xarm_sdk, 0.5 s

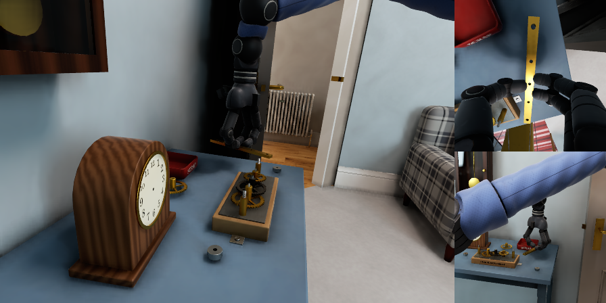R 703 -285 72, -1 1 -100, -24 -97 0, 9, tips 0 -17 159, 15 14 160, -15 14 160. Base. Camera 443 401 299, 38 -87 -32, -91 -42 7
arm.set_servo_cartesian([703.3, -284.7, 72.1, -179.8, 0.5, -14.1])
arm.set_gripper_position(49)
arm.move_thumb(0.0, -17.1, 158.8)
arm.move_index(15.2, 14.1, 160.1)
arm.move_middle(-15.2, 14.1, 160.0)
base.move(0.0, 0.0, 0.0)

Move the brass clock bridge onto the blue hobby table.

arm.set_servo_cartesian([709.5, -294.5, 9.3, -180.0, 0.0, -5.3])
arm.set_gripper_position(0)
arm.move_thumb(0.0, -11.4, 155.5)
arm.move_index(15.2, 9.7, 157.9)
arm.move_middle(-15.2, 9.9, 157.9)
